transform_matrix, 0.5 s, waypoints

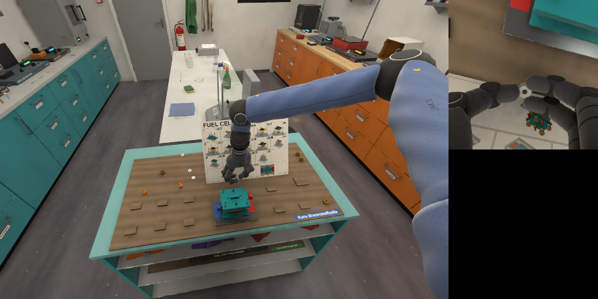R 704 -107 57, 1 -1 -100, -28 96 -1, 6, tips 0 -16 159, 15 12 160, -15 11 160. Base. Head -4 42. Camera 141 -10 760, 74 -4 -67, -6 -100 0
matrix: -0.960 -0.280 0.013 0.704 -0.280 0.960 -0.005 -0.107 -0.011 -0.009 -1.000 0.057; gripper: 0.006; thumb: 0.000 -0.016 0.159; index: 0.015 0.012 0.160; middle: -0.015 0.011 0.160
base: 0.000 0.000 0.000
head: -0.063 0.733

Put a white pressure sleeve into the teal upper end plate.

matrix: -0.721 -0.693 -0.006 0.694 -0.693 0.721 0.001 -0.107 0.003 0.005 -1.000 0.107; gripper: 0.002; thumb: 0.000 -0.015 0.158; index: 0.015 0.009 0.159; middle: -0.015 0.010 0.160
head: -0.066 0.733
